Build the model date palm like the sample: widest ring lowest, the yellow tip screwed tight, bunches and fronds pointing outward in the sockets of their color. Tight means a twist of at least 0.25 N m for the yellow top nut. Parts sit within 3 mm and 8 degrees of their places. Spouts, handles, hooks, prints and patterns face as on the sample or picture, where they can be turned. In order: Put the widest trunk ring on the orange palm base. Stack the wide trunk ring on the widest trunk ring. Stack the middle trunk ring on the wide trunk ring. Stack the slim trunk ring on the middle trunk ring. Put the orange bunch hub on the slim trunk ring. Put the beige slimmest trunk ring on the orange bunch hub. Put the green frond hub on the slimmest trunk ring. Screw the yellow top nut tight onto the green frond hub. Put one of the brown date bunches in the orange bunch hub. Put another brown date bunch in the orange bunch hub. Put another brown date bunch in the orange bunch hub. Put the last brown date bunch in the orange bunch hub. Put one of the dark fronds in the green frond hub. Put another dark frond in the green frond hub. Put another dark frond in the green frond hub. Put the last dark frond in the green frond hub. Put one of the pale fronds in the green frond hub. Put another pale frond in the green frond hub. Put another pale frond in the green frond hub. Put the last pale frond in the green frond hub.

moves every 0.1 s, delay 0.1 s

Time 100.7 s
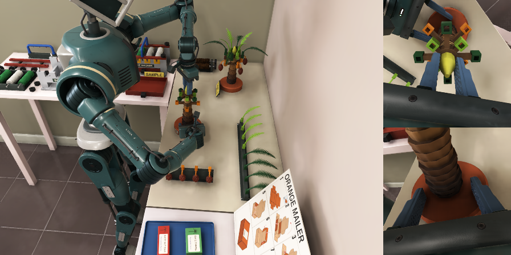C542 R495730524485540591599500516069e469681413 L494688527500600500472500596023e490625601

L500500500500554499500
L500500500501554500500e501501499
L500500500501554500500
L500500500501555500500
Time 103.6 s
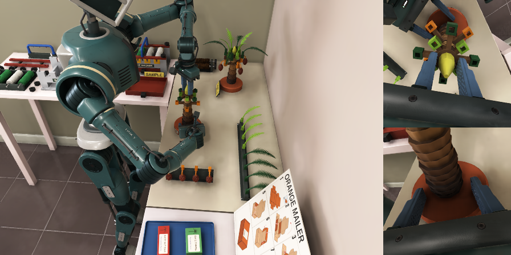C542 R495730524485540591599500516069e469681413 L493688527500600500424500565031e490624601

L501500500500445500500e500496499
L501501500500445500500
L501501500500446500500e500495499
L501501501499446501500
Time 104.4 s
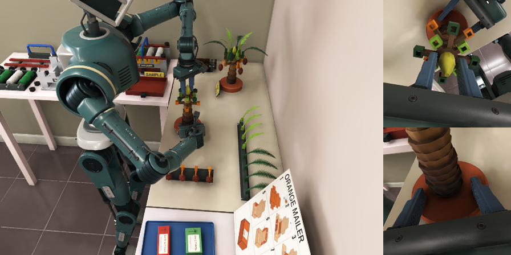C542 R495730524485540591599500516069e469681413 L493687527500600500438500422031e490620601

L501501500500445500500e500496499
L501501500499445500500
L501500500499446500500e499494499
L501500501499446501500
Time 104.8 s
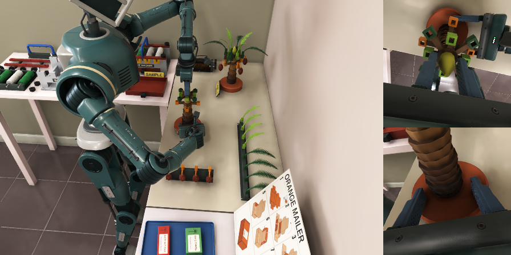C542 R495730524485540591599500516069e469681413 L493688527501600500514500401031e489619600

L501500500500446501500
L501501500500451500500e500496498
L502501500500470500500
hold
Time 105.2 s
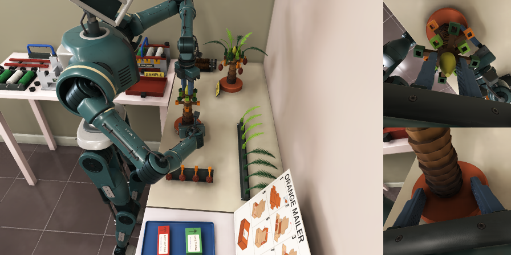C542 R495730524485540591599500516069e469681413 L493688527500600501571500430031e489617600

hold
L501500500500500500490
hold
hold
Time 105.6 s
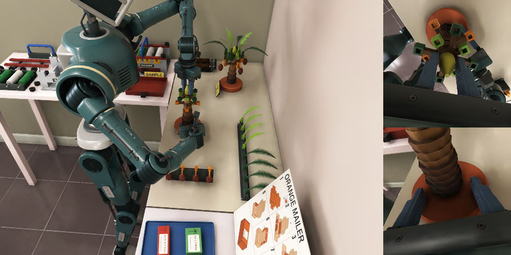C542 R495730524485540591599500516069e469681413 L493687527500600501572501431023e489617600

L501501500500500500496
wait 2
L501501500500506500500
L501501500500525500500
L501501500500544500500e500502501
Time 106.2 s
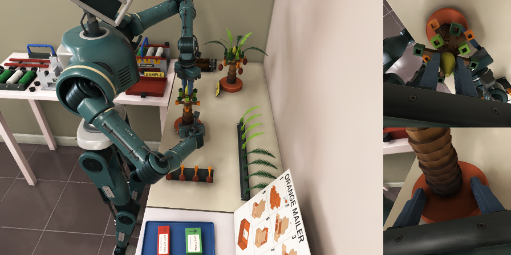C542 R495730524485540591599500516069e469681413 L493687527500600500561500421022e489618600

L501501500500553500500
L501501500500554500500
L501501500500554500500
L501501500501554500500e501503500
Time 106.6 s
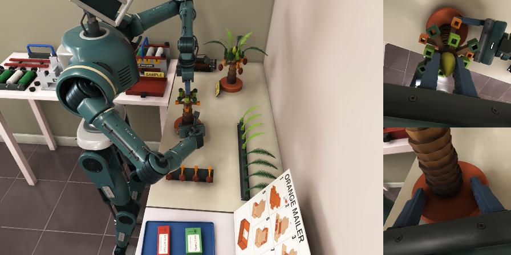C542 R495730524485540591599500516069e469681413 L493687527500600500486500401022e490620600

L501501500501554500500
L501501500501554500500
L501500500501554500500e501503500
L501500500501555500500
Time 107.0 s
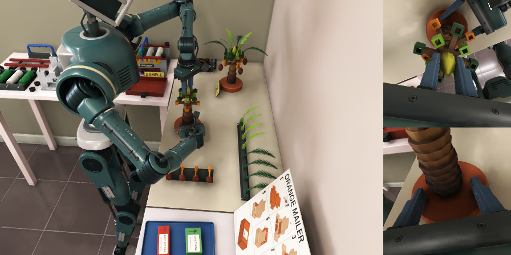C542 R495730524485540591599500516069e469681413 L493688527500600500419500441022e490621601

L501500500501555499500
L501500500500554499500e500502500
L501500500500554500500
L501500500501554500500
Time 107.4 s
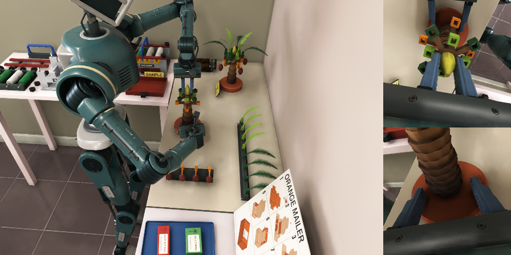C542 R495730524485540591599500516069e469681413 L493688527500600500402500518022e490623601

L501500500501554499500
L500500500500554499500e500502499
L500500500500554500500
L500500500500554500500
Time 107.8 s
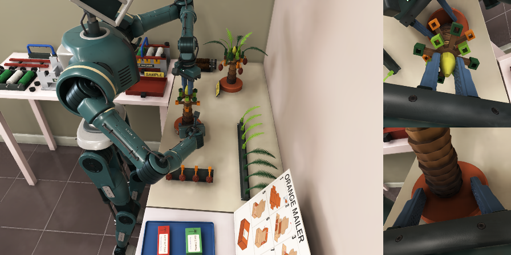C542 R495730524485540591599500516069e469681413 L494688527500600500444500583022e490625601

L500500500500555500500e500501500
L500500500500555500500
L500500500500554500500
L500500500500554500500
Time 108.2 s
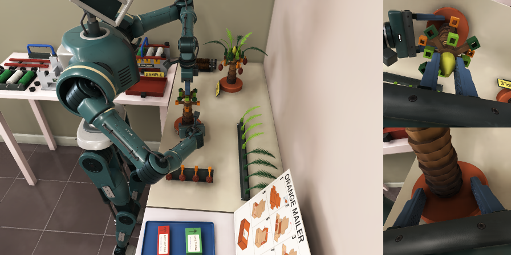C542 R495730524485540591599500516069e469681413 L494688527499600500521500598022e490626601

L500500500500555499500e500501500
L500500500500555499500
L500500500501554500500
L500500500501549500500
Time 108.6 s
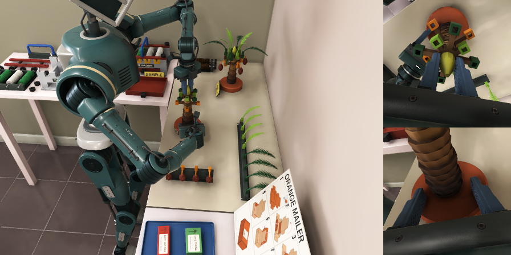C542 R495730524485540591599500516069e469681413 L493688527500600500585501552022e490627602

L500500500501530500500
hold
L501500500500502500500
hold
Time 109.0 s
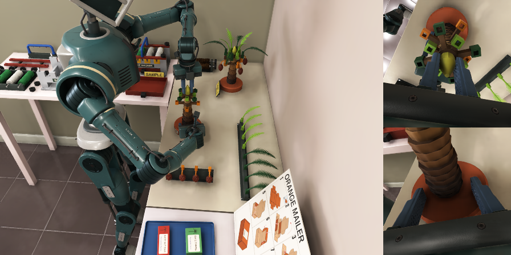C542 R495730524485540591599500516069e469681413 L494688527500600500596500528022e490628601

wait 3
L500499500
hold
hold
L500499500500500500510
L500499500500500500509
hold
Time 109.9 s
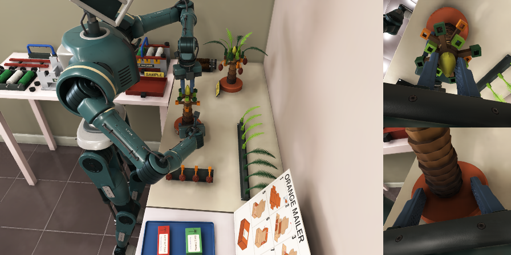C542 R495730524485540591599500516069e469681413 L493687527500600500596500528031e490628601

hold
L502501500500495500500
L501501500500475500500e500495499
L501501500500456500500
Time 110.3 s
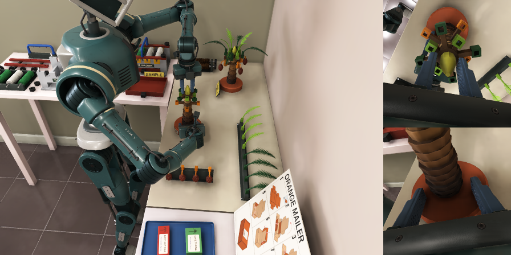C542 R495730524485540591599500516069e469681413 L493687527500600500591500542031e490627601

L501500501500447500500
L501500501499446500500e498497502
L501501500499446500500
L501501500500446500500
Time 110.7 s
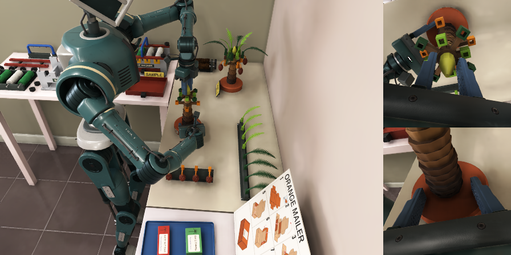C542 R494730524485540591599500516069e469681413 L493687527500600500534500594031e490626602

L501500500500445501500e500495499
L502501500499446500500
L502501500500446500500
L501501500500445501500e500495500
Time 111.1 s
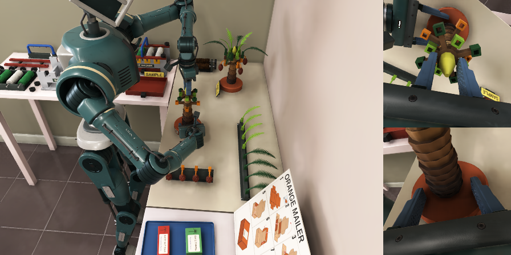C542 R495730524485540591599500516069e469681413 L493687527500600500456500590031e490625601

L501500500499445500500
L501500500499446500500
L501501501500446500500
L501501501500446501500e500496498
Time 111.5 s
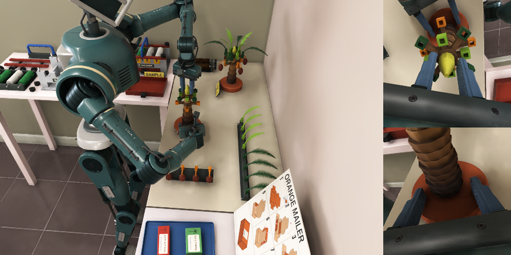C542 R495730524485540591599500516069e469681413 L493687527501600500405501530031e490623601

L501501500500446500500
L501500500499446500500
L501501500499446500500e499495500
L501501501499446501500
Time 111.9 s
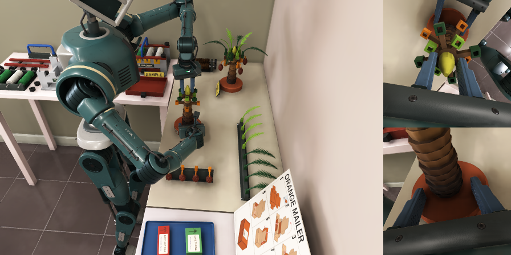C542 R495730524485540591599500516069e469681413 L493688527501600500412501452031e490621601

L501500500500445501500
L501500500500446500500e500495498
L501501500500446500500
L501501500499446500500
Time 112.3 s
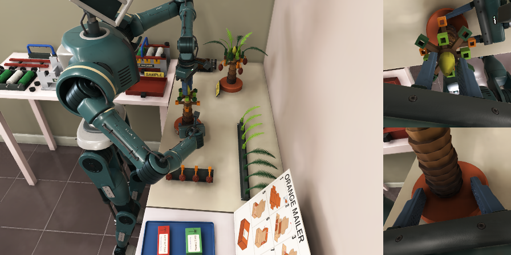C542 R495730524485540591599500516069e469681413 L493688527500600501474501404031e490620600

L501500500499445500500e499494499
L501500501499445500500
L501501500500446500500
L501501500500451501500e500496498
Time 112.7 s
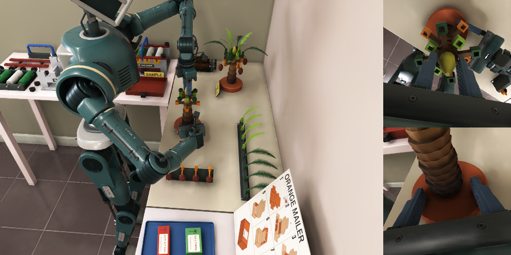C542 R495730524485540591599500516069e469681413 L493688527500600500552500414031e489618600

L501501500500470501500
hold
hold
L501500500500500500489
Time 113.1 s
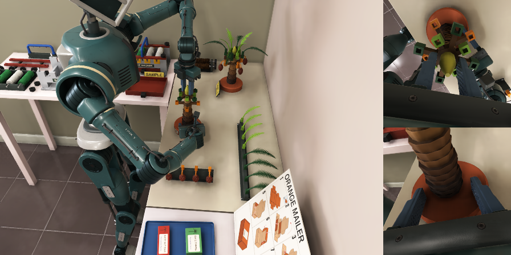C542 R495730524485540591599500516069e469681413 L493688527500600501572501431031e489617599

hold
hold
hold
L501500501500506500500
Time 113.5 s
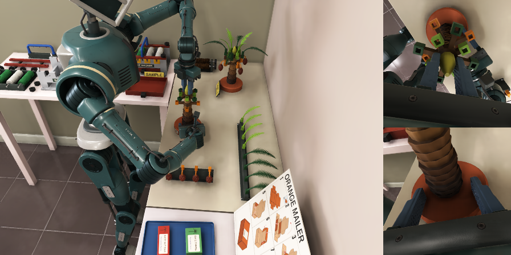C542 R495730524485540591599500516069e469681413 L493688527500600501573501431023e489617599

L501500501500525500497
L501500501500541500497
L501500501500536500500
L501500500500492500500
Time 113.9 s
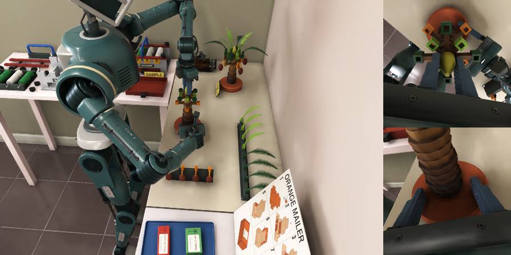C542 R495730524485540591599500516069e469681413 L493688527500600500537500407023e490619600

hold
hold
hold
hold
L501500501500499500490
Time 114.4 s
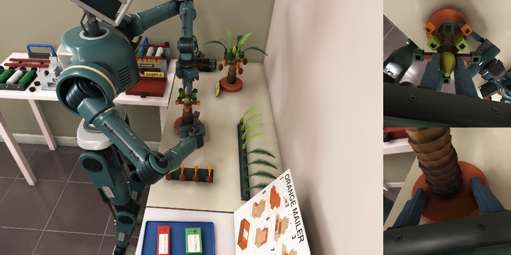C542 R495730524485540591599500516069e469681413 L493688527500600500552500415023e490619600

L501500501500500500490
L501500501500500500490
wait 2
L501500500500503500500
L501500500500505500500
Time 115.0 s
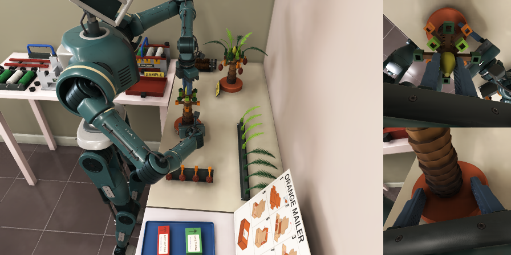C542 R495730524485540591599500516069e469681413 L493688527500600500552500414022e490619600

L501500501500507500500
L501500501500508500500
L501500501500509500500
L501500500500508500500e500497499
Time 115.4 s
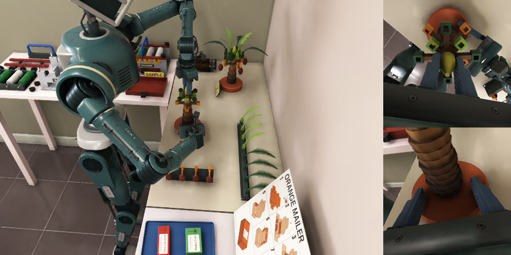C542 R495730524485540591599500516069e469681413 L493688527500600500543500410022e490619600

L501500500500505500500
hold
hold
R499507497 L501500501500502500513
R499501496 L501499501
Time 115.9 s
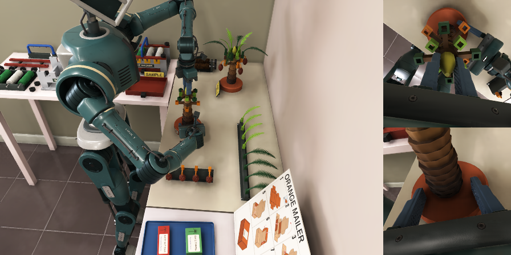C542 R494730524485540590599500516069e469680412 L493688527500600500540500408022e490618600

R501498492 L501493500
R502494487 L500486500
R503491481 L500484500
R504491478 L500484502
